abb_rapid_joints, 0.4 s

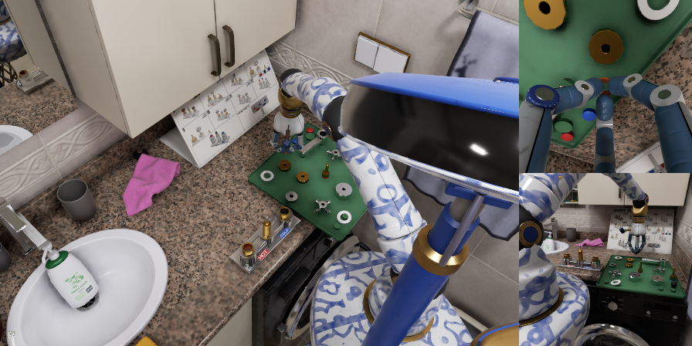R joints -21 47 -18 76 16 58 -39, 615 96 64, 1 0 -100, 78 62 1, 8, tips 0 -11 145, 11 5 145, -11 6 145. Torso joints 569. Base. Camera -260 428 1071, 61 -17 -77, -26 -97 1
MoveAbsJ [-20.9,47.3,-18.5,76.3,16.0,58.4,-38.6], vmax, fine, tool0;
g_MoveTo 7.7;
Set_thumb [0.0,-10.8,145.1];
Set_index [10.9,5.2,145.2];
Set_middle [-11.4,5.6,145.3];
Set_torso [569.0];
Set_base [0.0,0.0,0.0];

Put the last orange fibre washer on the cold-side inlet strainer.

MoveAbsJ [-28.4,32.3,-17.0,99.3,12.1,50.2,-40.1], vmax, fine, tool0;
g_MoveTo 0.0;
Set_thumb [0.0,-5.5,142.6];
Set_index [2.0,0.6,140.2];
Set_middle [-2.5,1.0,140.3];
